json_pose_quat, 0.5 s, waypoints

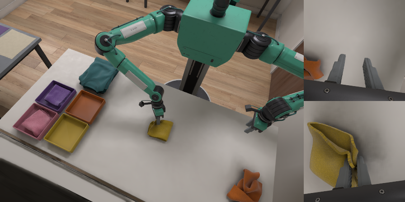R 535 -91 20, 35 24 -91, -73 -54 -42, 10. L 445 363 193, 9 -10 -99, -99 8 -9, 34. Base. Camera 977 18 1049, -47 -17 -86, -40 91 4
{"right": {"position": [0.535, -0.091, 0.020], "rotation": [0.192, -0.871, 0.441, -0.102], "gripper": 0.010}, "left": {"position": [0.445, 0.363, 0.193], "rotation": [0.002, 0.675, -0.735, 0.065], "gripper": 0.034}, "base": [0.000, 0.000, 0.000]}

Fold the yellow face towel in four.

{"right": {"position": [0.536, -0.089, 0.037], "rotation": [0.174, -0.875, 0.443, -0.094], "gripper": 0.007}}
